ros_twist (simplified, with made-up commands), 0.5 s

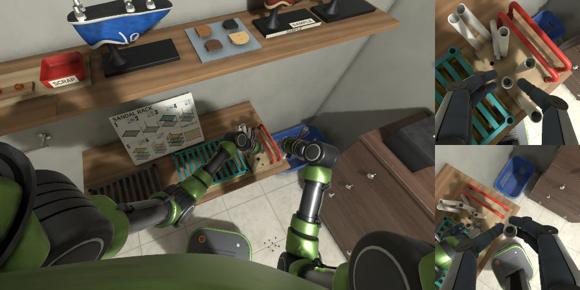R 510 -237 288, 42 -19 -89, -40 -92 1, 8, tips 0 -12 144, 12 10 145, -12 16 146. L 581 -100 132, 45 -12 -88, -26 -97 0, 32, tips 0 25 145, 12 -25 146, -12 -24 146. Base. Camera 99 8 984, 48 7 -87, 15 -99 0

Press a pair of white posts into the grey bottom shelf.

right_twist: {linear: {x: 0.000, y: 0.000, z: 0.000}, angular: {x: 0.00, y: 0.00, z: 0.00}}
right_gripper: {position: 0.000}
right_thumb: {thumb_x: 0.000, thumb_y: 0.000, thumb_z: 0.000}
right_index: {index_x: 0.000, index_y: 0.000, index_z: 0.000}
right_middle: {middle_x: 0.000, middle_y: 0.000, middle_z: 0.000}
left_twist: {linear: {x: 0.000, y: 0.001, z: -0.016}, angular: {x: 0.00, y: 0.00, z: 0.00}}
left_gripper: {position: 0.000}
left_thumb: {thumb_x: 0.000, thumb_y: -0.021, thumb_z: -0.005}
left_index: {index_x: 0.000, index_y: 0.016, index_z: -0.003}
left_middle: {middle_x: 0.000, middle_y: 0.017, middle_z: -0.003}
cmd_vel: {linear: {x: 0.000, y: 0.000}, angular: {z: 0.000}}
